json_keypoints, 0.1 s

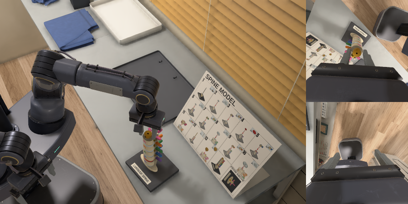R 370 -152 1042, 0 0 -100, 0 -100 0, 110. L 549 197 1041, 0 0 -100, -98 -18 0, 38. Base. Camera 918 -346 1981, -35 55 -76, 85 53 -1
{"right": {"points": [369.8, -152.1, 1162.3, 369.6, -87.2, 1042.3, 369.6, -217.2, 1042.4]}, "left": {"points": [548.8, 197.0, 1161.3, 520.4, 191.9, 1041.3, 577.5, 202.4, 1041.4]}, "base": [0.0, 0.0, 0.000]}

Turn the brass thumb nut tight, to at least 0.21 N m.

{"left": {"points": [548.4, 196.3, 1161.1, 525.1, 179.9, 1041.0, 572.2, 213.8, 1041.2]}}
